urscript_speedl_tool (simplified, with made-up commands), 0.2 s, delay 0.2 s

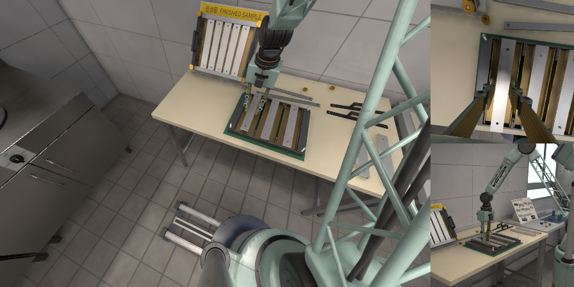R 192 567 552, 0 100 0, 92 0 -39, 39. Base. Camera 634, 0 86 51, 100 0 0

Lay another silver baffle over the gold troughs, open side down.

speedl(in_tool([0.003, -0.001, 0.020, 0.00, 0.00, 0.00]), a=5)
rq_move(218)
set_base([0.000, 0.000, 0.00])
